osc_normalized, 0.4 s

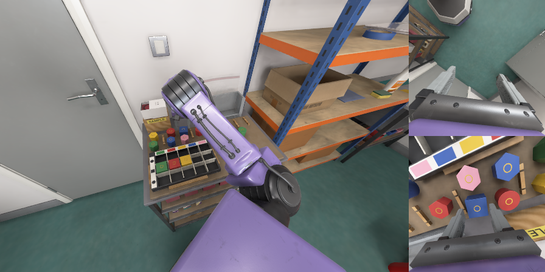R 573 -439 841, 0 0 -100, 68 74 0, 56. L 429 402 1100, 0 0 -100, 0 100 0, 94. Base. Head -50 47. Camera 101 -62 1378, 44 -53 -73, -77 -64 0

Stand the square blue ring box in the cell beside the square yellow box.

[0.000, 0.003, -0.085, -0.003, 0.003, -0.014, -0.19, 0.000, 0.000, 0.000, 0.000, 0.000, 0.000, -1.00, 0.000, 0.000, 0.000, 0.000, 0.000]
